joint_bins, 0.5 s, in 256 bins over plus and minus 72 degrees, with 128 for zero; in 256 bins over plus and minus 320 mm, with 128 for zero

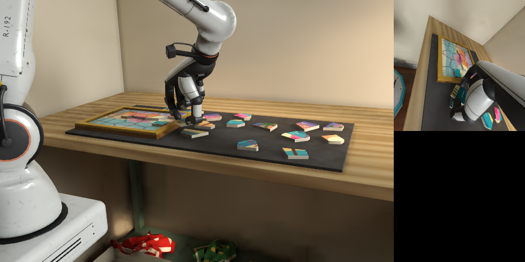R joints 38 6 114 18 80 -135, 474 -160 41, 1 -2 -100, 56 83 -1, 23, tips 24 36 155, 24 97 156, 9 64 90, -14 60 80, -31 60 72. Torso joints 358. Camera -385 -569 309, 88 38 -29, 39 -92 -3

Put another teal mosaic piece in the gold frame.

109 130 124 107 153 92 14 128 128 128 128 128 128 128 128 128 128 128 128 128 128 128 128
